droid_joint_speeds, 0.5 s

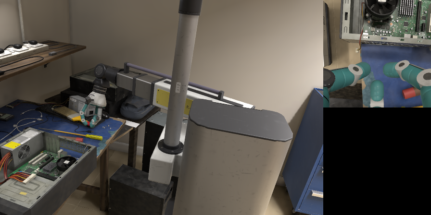R joints -67 77 79 22 -92 9, 191 579 190, -36 12 -92, 51 86 -9, 18, tips 0 -18 146, 15 9 145, -14 8 145. Torso joints 697. Camera -785 93 784, 90 15 -41, 21 -97 10

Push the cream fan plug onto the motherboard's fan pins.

[-0.01, 0.000, 0.000, -0.04, 0.01, 0.01, 0.84, 0.000, 0.000, 0.000, 0.003, 0.002, 0.002, -0.007, 0.004, 0.003, -0.098]
